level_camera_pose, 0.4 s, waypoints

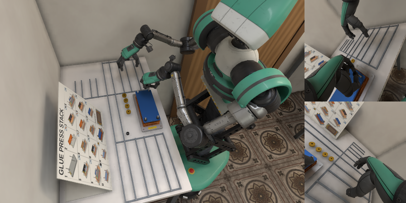R -78 829 900, 1 100 0, -94 1 -34, 73, tips 15 3 124, 24 91 126, 7 91 125, -10 40 66, -22 39 59. L 36 858 775, -3 100 1, 96 3 -26, 3, tips 18 -33 106, 18 -59 108, 7 -44 63, -10 -43 56, -22 -42 51. Base. Camera 948, 5 78 62, 100 -6 0
R480707475501600500406501466073t500500500i500500500m500500500r500500500l500500500 L509715444497600501596503474003t500500500i500500500m500500500r500500500l500500500 B500500500

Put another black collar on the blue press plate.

Ri500501500m500501500r500500499 L509715444497600501596503473000t500494497i501507497r499500501l501501501
